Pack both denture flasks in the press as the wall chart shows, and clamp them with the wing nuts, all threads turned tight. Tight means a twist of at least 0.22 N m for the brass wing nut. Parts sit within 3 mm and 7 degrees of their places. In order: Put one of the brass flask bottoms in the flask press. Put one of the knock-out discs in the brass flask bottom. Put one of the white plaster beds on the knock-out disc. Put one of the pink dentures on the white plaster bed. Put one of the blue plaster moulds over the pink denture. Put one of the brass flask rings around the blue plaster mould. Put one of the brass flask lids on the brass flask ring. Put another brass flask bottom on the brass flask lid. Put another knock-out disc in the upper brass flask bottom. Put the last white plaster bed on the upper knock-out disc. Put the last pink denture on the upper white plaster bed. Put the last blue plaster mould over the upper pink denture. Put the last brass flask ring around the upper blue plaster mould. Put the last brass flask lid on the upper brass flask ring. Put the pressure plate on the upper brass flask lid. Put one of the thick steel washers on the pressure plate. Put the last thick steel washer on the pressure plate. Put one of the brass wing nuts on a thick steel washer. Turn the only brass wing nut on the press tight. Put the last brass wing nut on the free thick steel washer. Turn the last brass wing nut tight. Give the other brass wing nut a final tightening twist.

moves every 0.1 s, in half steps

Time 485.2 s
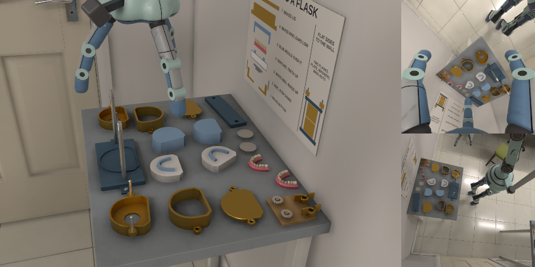C532 R483560378500600500441500581142t500418647i571541647m429541647e398483375

hold
B502502498
B507506491
B514512483
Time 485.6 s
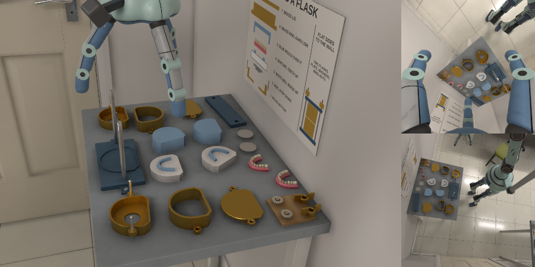C532 R484559378500600500442500582142t500418647i571541647m429541647e398483376

B521519475
B528524468
B533528462
B536531457
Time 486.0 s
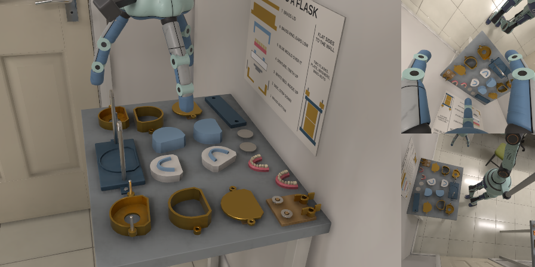C532 R488559382500600500451500587142t500418647i571541647m429541647e402483388

B538532454
B539532454
B539533454
B537531457
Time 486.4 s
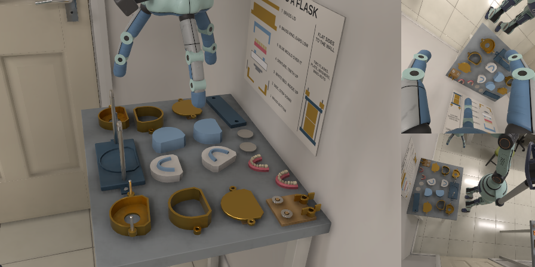C532 R495560387500600500464500593142t500418647i571541647m429541647e410483404

B533528461
B529525466
B523520473
B516514480
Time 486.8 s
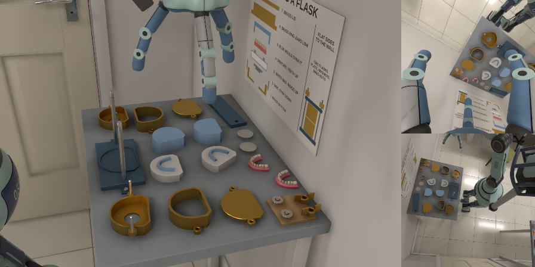C532 R500560390500600500473500596142t500418647i571541647m429541647e417483416

B509508488
hold
hold
hold
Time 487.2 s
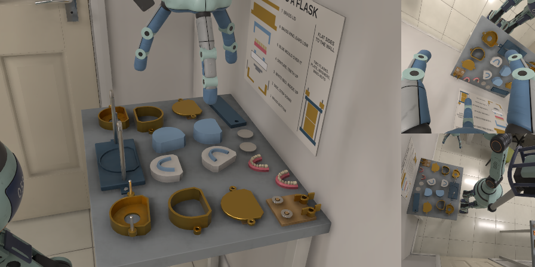C532 R500560390500600500474500597142t500418647i571541647m429541647e419483418

hold
hold
R491520505500506500500t500509500i492495500m508495500
R479544512500512500500t500512500i490494500m510494500
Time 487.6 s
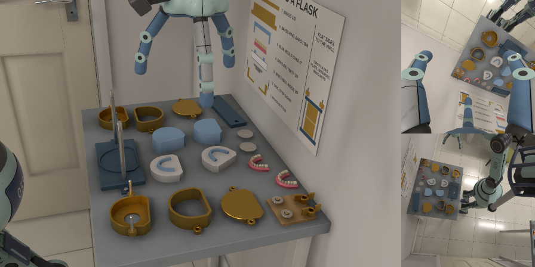C532 R498563391500600500477500597137t500423647i566538647m434538647e418483418

R467568519500518500500t500511500i491495500m509495500
R459586523500522500500t500508499i491495499m509495499
R454598526500524500500t500506500i491495500m509495500
R453602528500526500500t500505500i492496500m508496500
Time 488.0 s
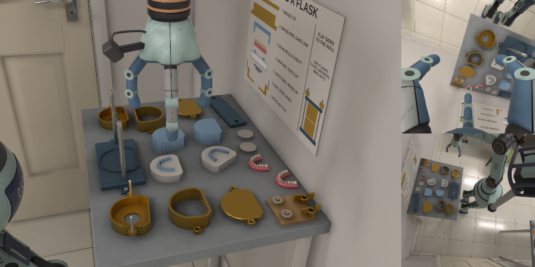C532 R489582396500600500494500600111t500435647i554531647m446531647e415482420

R450602527500528500500t500506500i496498500m504498500
R450604527500528500500t500501500i497498500m503498500
R451606529500528500500t500509501i483490499m517490499
R451606529500528500500t500502500i499500500m501500500
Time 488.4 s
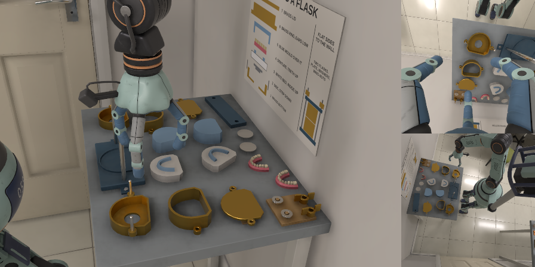C532 R479606402500600500515500599091t500441647i544525647m456525647e417482420

R450606527500526500500t500507500i494497500m506497500
R453600525500524500500t500499499i508505500m492505500
R461590521500522500500
R473574517502518499500
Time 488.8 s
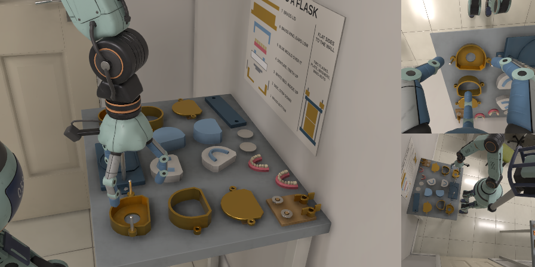C532 R469626407500600500533500595099t500442646i550529647m450529647e427487420

R482552509502510499500
R493532503i501500500m499500500
R498514501
hold
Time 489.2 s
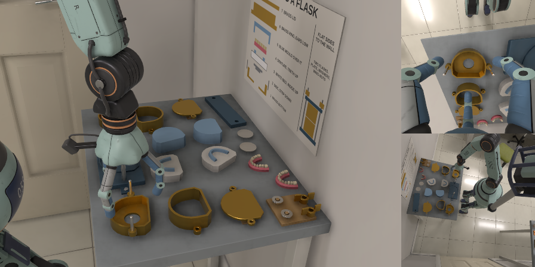C532 R468633408500600500535500594102t500441646i551529647m449529647e433491419

hold
hold
R500500500
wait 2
R501522502t500505500i496498500m504498500
R503544503497502500500
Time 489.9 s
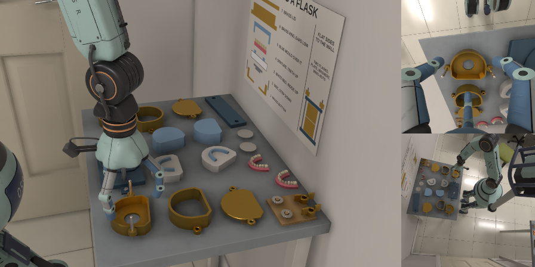C532 R468636408500600500535500593098t500444646i549529647m451529647e435492418

R504554502i496498500m504498500
R502554499500500500500t500502500i496498500m504498500
R499542498i496498500m504498500
R499526498t500497500i496498500m504498500
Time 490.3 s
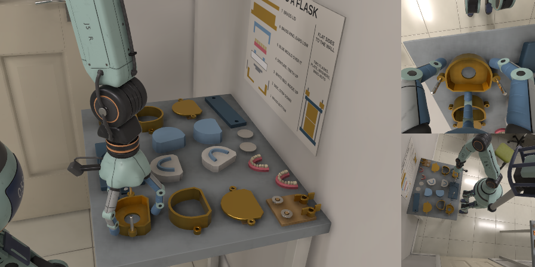C532 R468646408500600500536500593089t500447646i545526647m455526647e445499417

Ri496497500m504497500
R500502500t500497500i496497500m504497500
Ri496497500m504497500
Rt500504500i497498499
R500500500t500511500i489494498m511494498
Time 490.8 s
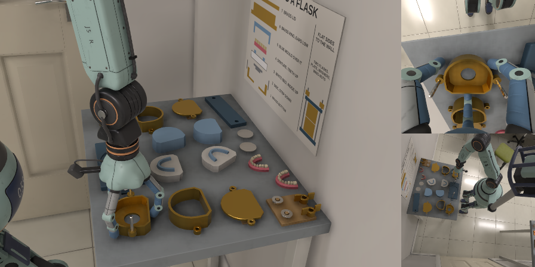C532 R468647408500600500536500593085t500446646i542524647m458524647e446500417

Rt500518498i479489495m521489495
Rt500520497i474486493m527486492
Ri474487493
hold
Rm526487493
R500494500
R500476500
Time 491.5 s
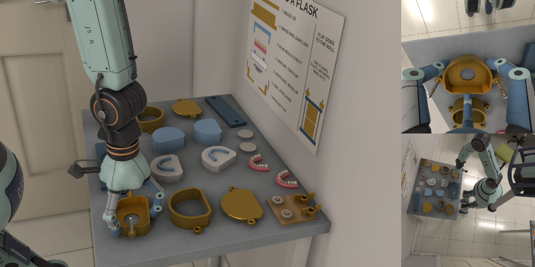C532 R468647408500600500536500593078t500451646i541522646m459522646e446500417

R500454500
R500426503
R499402506
R502390512
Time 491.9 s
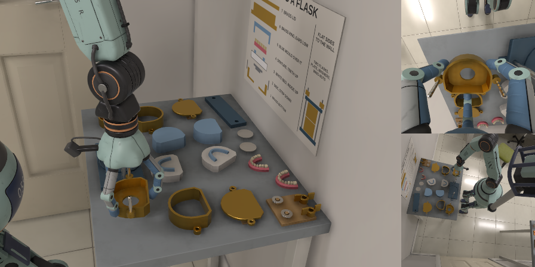C532 R468632409500600500536500593078t500451646i541522646m459522646e433490420

R502388522500498500500
R504394537
R507402553500496500500
R512422575501494502500
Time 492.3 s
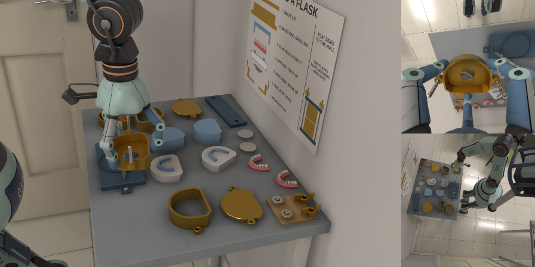C532 R469609416500600499534501594078t500451646i541522646m459522646e412481425

R512446595501494502500
R515474608502494499500
R512498611503492500500
R508510612503492500500i474489493
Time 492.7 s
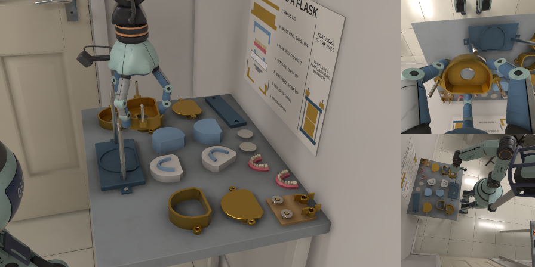C532 R472602439500600499530501596078t500451646i541522646m459522646e409480429

R498514609503492500500
R465514587503494500500
R435520560502496499500
R428546522
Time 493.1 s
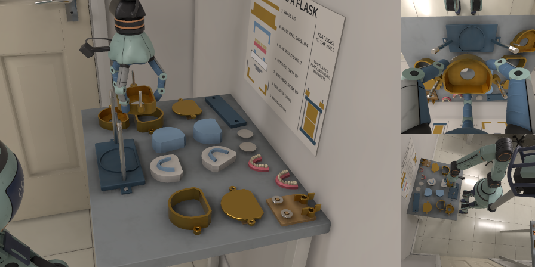C532 R465606457500600499526501597078t500452646i541522646m459522646e410480433

R438578496503498500500
R461598490
R479604493
R489596496
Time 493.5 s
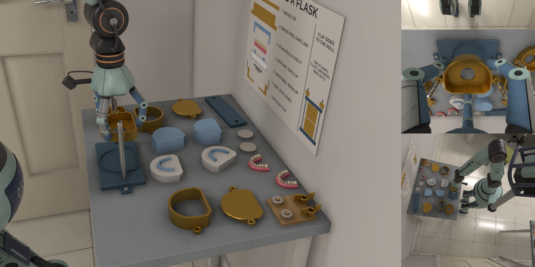C532 R455626456500600500525500597078t500452646i541522646m459522646e421485439

R496576498
R497552500
R497530500
R500510500
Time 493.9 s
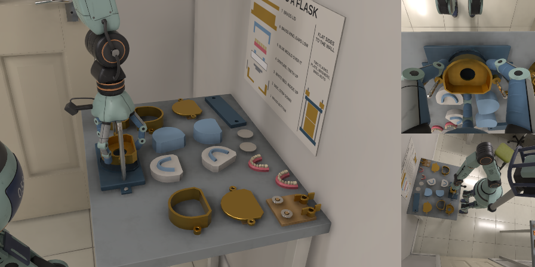C532 R455639456500600500525500597078t500452646i541522646m459522646e433493444

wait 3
Rm527488493
hold
hold
R500500500
R499506498
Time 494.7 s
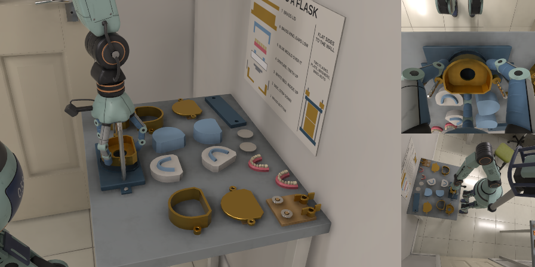C532 R455640456500600500525500597078t500452646i541522646m459522646e433493444

R497508500
R497510500
R500508500
R500506500
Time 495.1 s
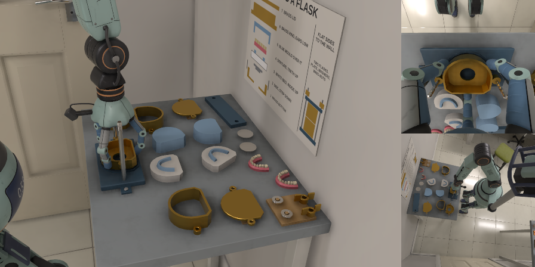C532 R455642456500600500525500597078t500452646i541522646m459522646e435495445

R500506500
R500508500
R500508500
hold
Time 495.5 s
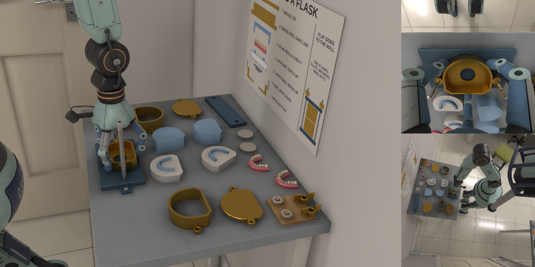C532 R455644456500600500525500597078t500452646i541522646m459523646e437496446

R500498500
hold
Ri473489493m527488493
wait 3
R499502498t500508499i486494498m514494498
Rt500499500i500500501m501500500
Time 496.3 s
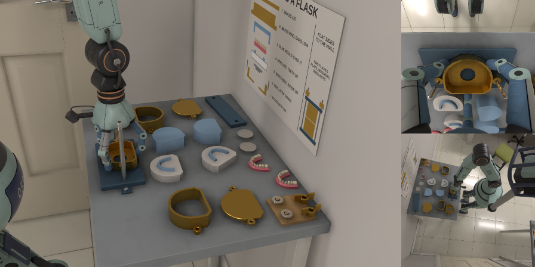C532 R455644456500600500525500597079t500452646i541523646m459523646e436496446

Rt500498500i502501500m498501500
R500500500t500496500i503502500m497502500
R500494500t500493500i506504500m494504500
R500486500
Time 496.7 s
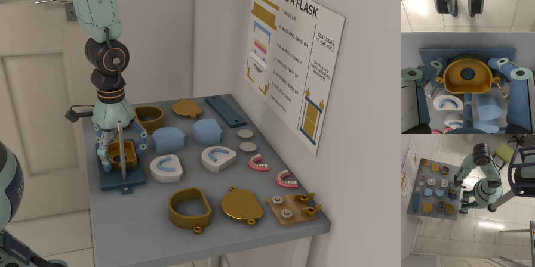C532 R455643456500600500525500597090t500446646i546526647m454526646e436496446

R500478500t500498500
R500474500i501501500m499501500
R500474500
R500476500
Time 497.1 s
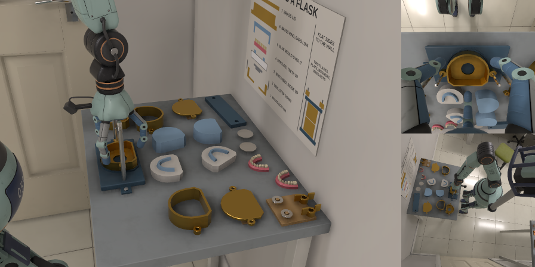C532 R455637456500600500525500597094t500445646i548527647m452527646e431492443

R500484500
R500494500
R500498500
hold
hold
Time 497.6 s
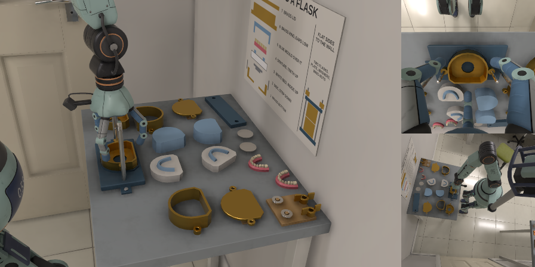C532 R455636456500600500525500597094t500445646i548527647m452527646e429490442

hold
R500478500t500512500i490494500m511494500
R503454500
R507428502500502500500t500512500i490494500m511494500
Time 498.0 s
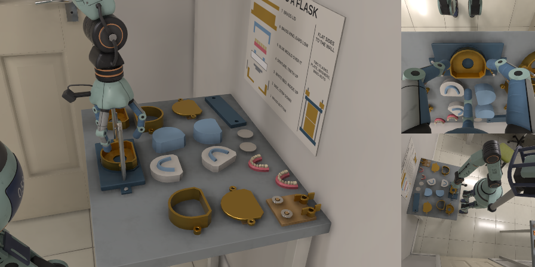C532 R455629456500600500525500597074t500455646i540522647m461523646e425488440

R515410503500506500500t500507500i494497500
R532406508500512500500t500505500i493496499m507496499
R554414513498518501500t500503500i496498500m504498500
R580440520498528501500i497499500
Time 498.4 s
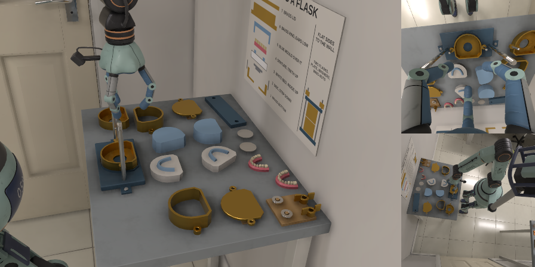C532 R464609458500600500536500593061t500461646i533519646m467519646e411481434

R597476525501536502500t500510498i488494497m511493497
R604510527501538502500t500502500i498499500m501499500
R604532527500538500500t500506499i492495498m508495498
R602544526499538498500t500497501i504502501m496503501
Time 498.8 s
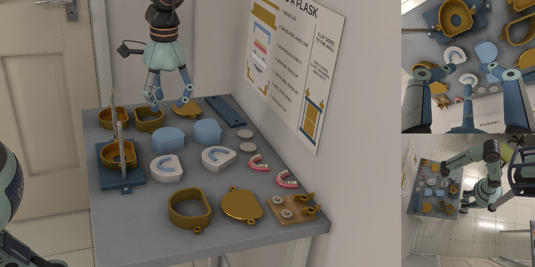C532 R486612464499600500561501579047t500467645i526515645m473515645e426488439

R602548526500536497500i504502501m496502501
R600550525500536497500
R598550526500536497500
R601550527500536497500
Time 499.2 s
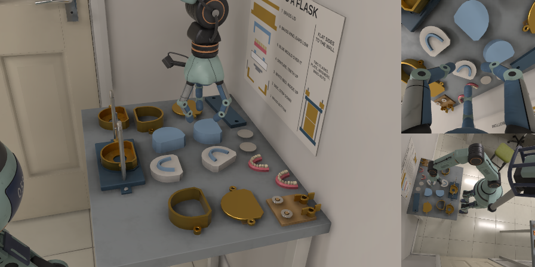C532 R508622469499600500580501560056t500464646i531518646m469518646e444502445

R601552527500538497500
R598552524502536499500
R597554525502536499500
R582550522500530497500
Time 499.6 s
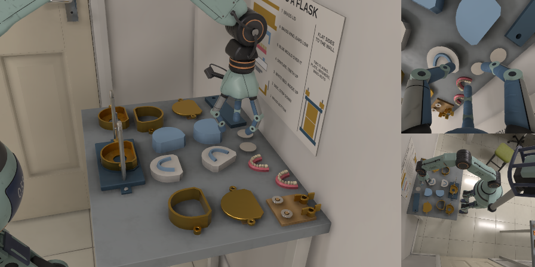C532 R529634475499600500593501536056t500464646i531518646m469518646e459521450

R565546517500524497500
R537536508500514497500
R515526503
R504514502
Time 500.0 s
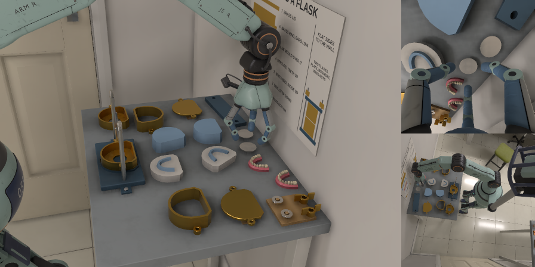C532 R536641476499600500596501528056t500464646i531518646m469518646e465534451

hold
hold
hold
hold
R500510500500502500500t500504500i496498500m504498500
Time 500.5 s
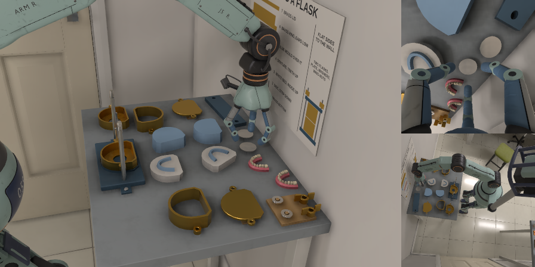C532 R536641476500600500596500528056t500464646i531518646m469518646e465534452

R500522500
R500528500t500504500i496498500
R500528500t500504500i496498500m504498500
R500520500t500504500i496498500m504498500
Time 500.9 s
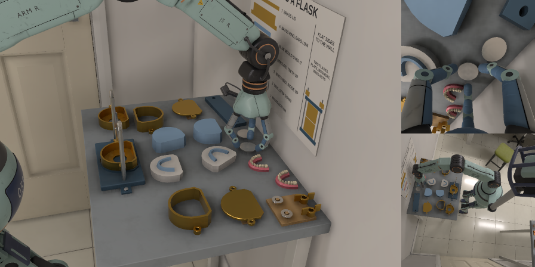C532 R536647476500600500596500527045t500470646i526515646m473515646e466537452

R500510500t500504500i496498500
Rt500504500i496498500m504498500
Rt500504500i496498500
Rt500504500i496497500m504498500
